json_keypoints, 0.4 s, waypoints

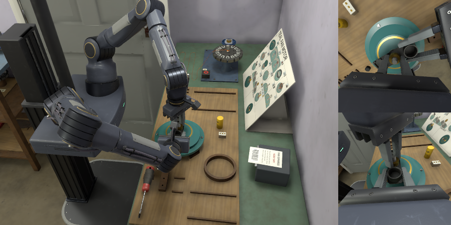R 455 -147 92, 1 91 -42, 100 -1 0, 37. L 454 -107 105, 0 0 -100, -58 -81 0, 29. Base. Camera 605 -987 958, -15 74 -66, 99 15 -6
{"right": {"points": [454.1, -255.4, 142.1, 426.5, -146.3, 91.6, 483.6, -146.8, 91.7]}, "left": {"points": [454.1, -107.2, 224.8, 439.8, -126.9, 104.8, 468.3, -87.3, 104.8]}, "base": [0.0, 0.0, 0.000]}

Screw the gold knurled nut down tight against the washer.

{"right": {"points": [453.5, -247.6, 140.3, 431.0, -138.6, 89.7, 478.3, -138.9, 89.9]}, "left": {"points": [454.3, -104.2, 221.6, 448.7, -112.5, 101.6, 460.3, -96.2, 101.6]}, "base": [0.0, -0.2, -0.001]}
